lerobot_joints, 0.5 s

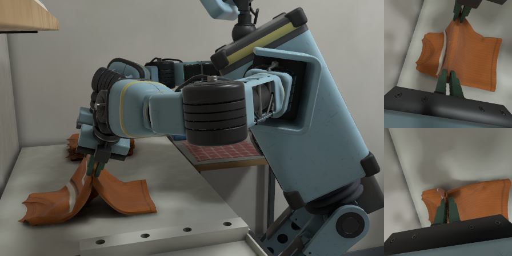R joints 116 -10 -87 69 -113 92 -31, 544 122 920, 33 -6 -94, -89 -35 -29, 6. L joints 126 75 -103 126 82 -50 -20, 485 270 923, 42 -38 -83, -89 -34 -30, 8. Torso joints 386. Base. Camera 157 1199 1251, 9 -97 -23, -100 -9 -1
{"right_j1.pos": 116.0, "right_j2.pos": -10.5, "right_j3.pos": -86.9, "right_j4.pos": 69.1, "right_j5.pos": -113.1, "right_j6.pos": 92.2, "right_j7.pos": -31.2, "right_grip.pos": 6, "left_j1.pos": 126.3, "left_j2.pos": 75.1, "left_j3.pos": -103.2, "left_j4.pos": 126.0, "left_j5.pos": 82.0, "left_j6.pos": -50.5, "left_j7.pos": -20.4, "left_grip.pos": 8, "t1.pos": 386.4, "forward.pos": 0.0, "left.pos": 0.0, "turn_left.pos": 0.0}

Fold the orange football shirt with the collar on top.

{"right_j1.pos": 119.7, "right_j2.pos": -9.4, "right_j3.pos": -86.4, "right_j4.pos": 70.7, "right_j5.pos": -118.1, "right_j6.pos": 88.3, "right_j7.pos": -29.2, "right_grip.pos": 4, "left_j1.pos": 128.6, "left_j2.pos": 74.7, "left_j3.pos": -99.8, "left_j4.pos": 125.9, "left_j5.pos": 75.9, "left_j6.pos": -51.5, "left_j7.pos": -19.7, "left_grip.pos": 8, "t1.pos": 386.4, "forward.pos": -0.2, "left.pos": 0.2, "turn_left.pos": 0.0}
